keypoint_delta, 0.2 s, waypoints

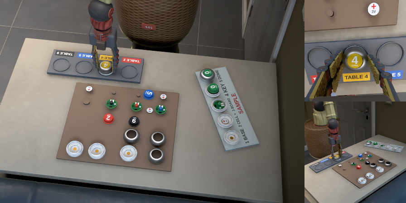R -146 1377 1189, 0 100 0, -99 0 14, 56. Base. Camera 1426, 2 80 59, 100 -2 0

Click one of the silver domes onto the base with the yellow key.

R501509501488500503510500499 B500500500
